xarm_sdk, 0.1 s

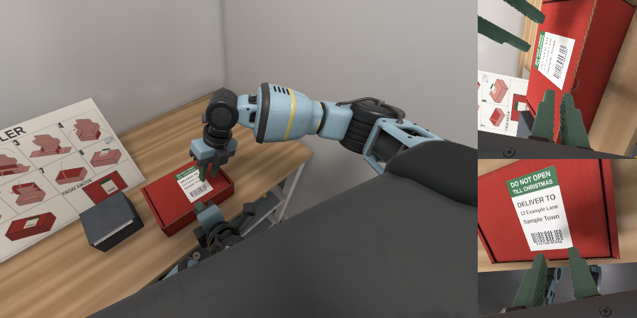R 471 -88 136, -6 31 -95, 18 -93 -32, 26. L 395 -36 111, 86 15 -49, -48 -10 -87, 9. Base. Head -25 52. Camera 146 -32 613, 56 -26 -79, -42 -91 0
right.set_servo_cartesian([470.8, -87.6, 136.3, -161.5, -0.1, 11.1])
right.set_gripper_position(202)
left.set_servo_cartesian([395.0, -35.9, 110.8, -119.4, -0.8, -79.5])
left.set_gripper_position(67)
base.move(0.0, 0.0, 0.0)
head.move(-25.1, 51.9)

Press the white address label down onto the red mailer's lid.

right.set_servo_cartesian([490.4, -134.8, 145.7, -164.0, -0.1, 11.2])
right.set_gripper_position(456)
left.set_servo_cartesian([398.6, 7.4, 116.7, -120.4, -0.5, -79.2])
left.set_gripper_position(72)
base.move(0.1, 0.2, 0.0)
head.move(-25.0, 51.9)
